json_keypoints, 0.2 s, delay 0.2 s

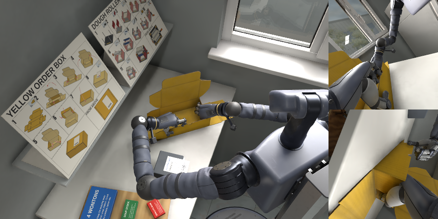R 573 -54 25, 80 -24 -55, 17 97 -18, 0, tips 13 39 124, 20 52 126, 5 51 123, -13 47 122, -27 49 109. L 503 133 58, -8 -49 -87, 14 86 -50, 30, tips 16 -16 107, 16 -78 108, 6 -44 74, -10 -40 66, -21 -39 60. Base. Camera -261 660 1286, 56 -33 -76, -51 -86 0
{"right": {"points": [476.8, -24.6, 90.3, 571.2, -63.3, 26.4, 574.6, -43.9, 22.7], "thumb": [13.3, 39.2, 123.9], "index": [20.2, 52.3, 126.2], "middle": [4.6, 50.7, 123.2], "ring": [-13.0, 46.8, 121.8], "little": [-27.2, 48.8, 109.5]}, "left": {"points": [512.2, 192.1, 161.5, 506.3, 154.4, 45.0, 499.5, 111.5, 70.0], "thumb": [15.7, -15.8, 106.9], "index": [16.1, -78.4, 107.6], "middle": [6.0, -43.5, 74.0], "ring": [-10.0, -40.1, 66.1], "little": [-21.1, -39.3, 59.7]}, "base": [0.0, 0.0, 0.000]}

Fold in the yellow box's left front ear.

{"right": {"points": [476.6, -27.3, 67.2, 573.3, -67.1, 7.5, 576.7, -47.8, 3.6], "thumb": [19.2, 72.9, 106.4], "index": [19.2, 30.4, 116.3], "middle": [4.3, 46.1, 121.0], "ring": [-11.7, 42.4, 119.5], "little": [-27.1, 48.7, 109.5]}, "left": {"points": [524.2, 219.6, 159.0, 516.9, 181.9, 42.6, 508.7, 139.5, 67.5], "thumb": [14.6, -15.8, 106.3], "index": [16.1, -78.6, 107.7], "middle": [6.0, -43.5, 74.2], "little": [-20.8, -39.3, 59.8]}}
